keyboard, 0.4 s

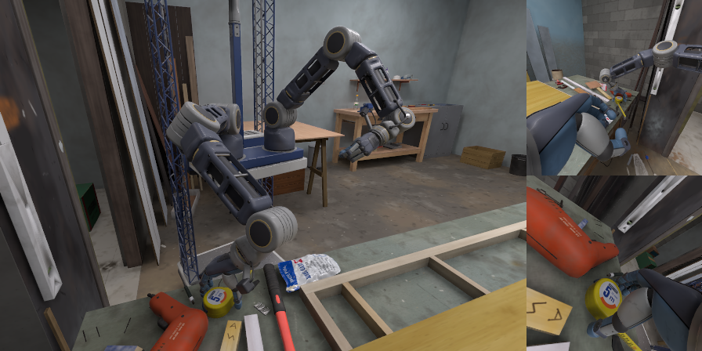R -93 429 410, -3 100 -3, -92 -2 39, 69, tips 13 -2 105, 17 80 106, 3 81 105, -11 81 102. L 231 204 725, -78 58 22, 31 7 95, 11, tips 14 -23 91, 14 -56 92, 6 -37 62, -8 -34 55. Camera 452, 0 34 94, 100 0 0

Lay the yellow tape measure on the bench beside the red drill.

R> r16 e1 x1
